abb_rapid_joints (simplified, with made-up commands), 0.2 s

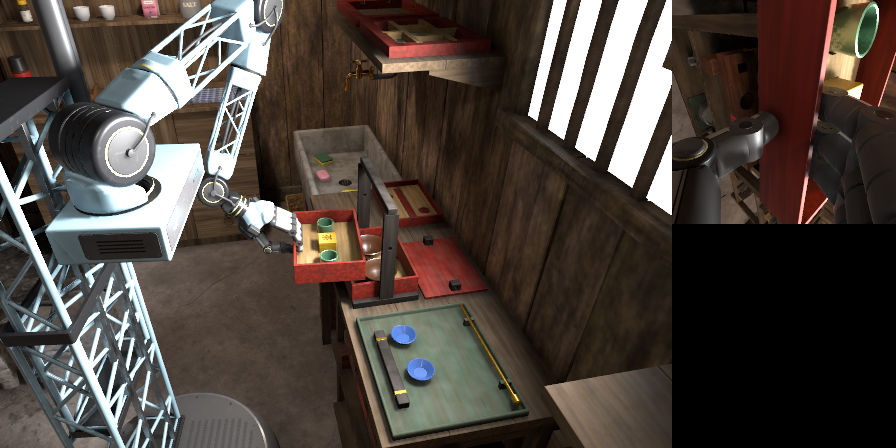R joints -56 65 9 143 49 -70 21, 373 279 128, 72 3 -69, 69 2 72, 8, tips 0 -17 174, 30 14 178, 0 14 178, -30 14 178. Torso joints 733. Base. Camera 449 -827 937, 4 83 -56, 100 -5 -1
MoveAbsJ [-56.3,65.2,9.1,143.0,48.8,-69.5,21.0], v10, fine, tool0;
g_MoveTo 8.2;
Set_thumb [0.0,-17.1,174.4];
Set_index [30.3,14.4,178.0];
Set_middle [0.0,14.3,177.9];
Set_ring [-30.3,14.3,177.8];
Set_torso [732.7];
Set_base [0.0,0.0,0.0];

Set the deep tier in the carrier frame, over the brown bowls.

MoveAbsJ [-57.0,65.7,8.9,142.8,49.6,-70.8,21.3], v20, fine, tool0;
g_MoveTo 0.0;
Set_thumb [0.0,-1.9,169.2];
Set_index [30.3,2.9,172.9];
Set_middle [0.0,2.8,172.9];
Set_ring [-30.3,2.6,172.7];
